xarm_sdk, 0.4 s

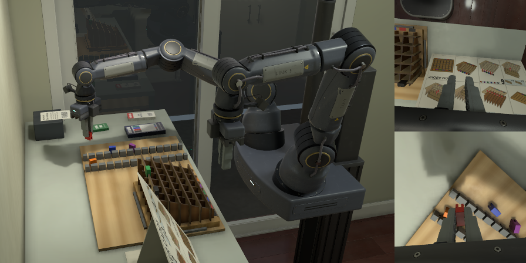R 663 -312 123, 0 0 -100, -73 -68 0, 12. L 389 331 345, 0 0 -100, 1 100 0, 14. Base. Camera 780 1313 987, -27 -84 -47, -96 29 4
right.set_servo_cartesian([662.8, -312.3, 123.0, -179.8, 0.0, -46.8])
right.set_gripper_position(91)
left.set_servo_cartesian([389.2, 331.0, 345.5, 179.8, -0.1, 179.7])
left.set_gripper_position(108)
base.move(0.0, 0.0, 0.0)

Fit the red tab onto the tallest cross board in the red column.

right.set_servo_cartesian([621.2, -200.8, 213.9, -179.9, 0.4, -58.9])
right.set_gripper_position(0)
left.set_servo_cartesian([389.1, 331.6, 345.2, 179.9, -0.1, 179.7])
base.move(0.0, -0.1, 0.0)
